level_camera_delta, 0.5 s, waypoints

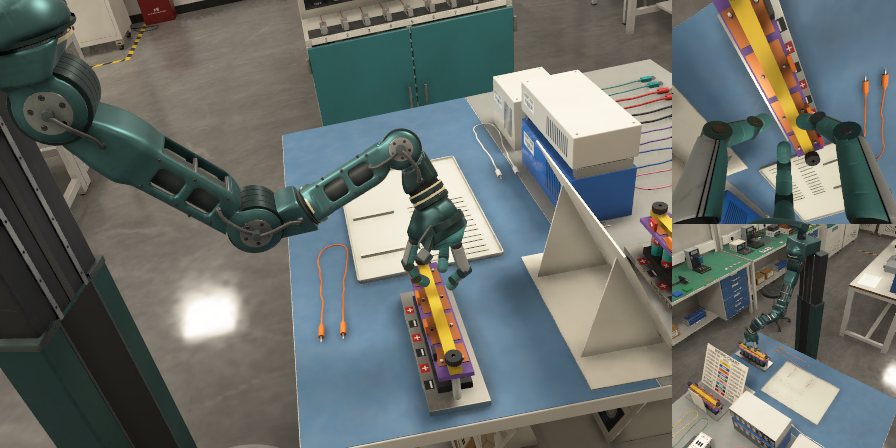R 55 726 844, -4 100 3, -65 -5 76, 35, tips 0 -26 153, 22 13 152, -22 13 152. Base. Camera 880, -10 57 82, 98 18 0

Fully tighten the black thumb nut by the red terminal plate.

R480506591499432495501t500500500i499500500m500500500 B500500500
